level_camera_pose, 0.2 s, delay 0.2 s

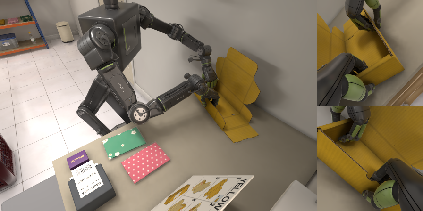R 273 627 699, 7 100 2, 89 -7 44, 0, tips 16 37 124, 20 50 125, 3 48 123, -13 46 121, -28 49 109. L 295 632 863, -1 100 5, -36 -6 93, 4, tips 11 -42 123, 20 -61 124, 4 -62 124, -12 -63 121, -27 -63 109. Base. Camera 1460, 0 67 74, 100 0 0
R568657425507600502589493544000t500500500i500500500m500500500r500500500l500500500 L574658466499600505464494593004t500500500i500500500m500500500r500500500l500500500 B500500500

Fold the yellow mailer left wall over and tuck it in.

R552657420507600501598493518000t506530486i500485493m501495497r502493496l500501500 L567658456499600506491494599000t504474487i501511495m500504499r500503499l500501500
